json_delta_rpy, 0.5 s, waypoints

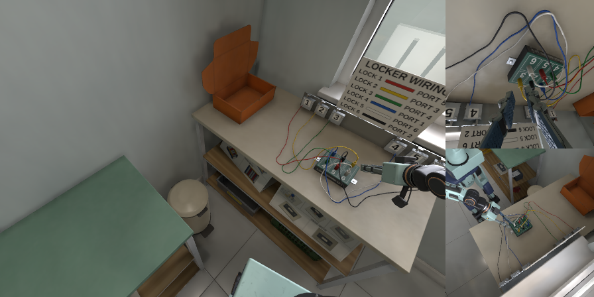R 598 -105 908, 58 26 -77, -40 92 0, 23. Base. Camera -13 171 1538, 55 29 -78, 47 -88 0

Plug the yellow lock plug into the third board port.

{"arm": {"position": {"x": -25.5, "y": -10.9, "z": 33.7}, "rotation": {"roll": 0.1, "pitch": 0.5, "yaw": 0.4}, "grip": 0.42}, "base": {"forward": -0.1, "left": -0.1, "turn_left": 0.0}}
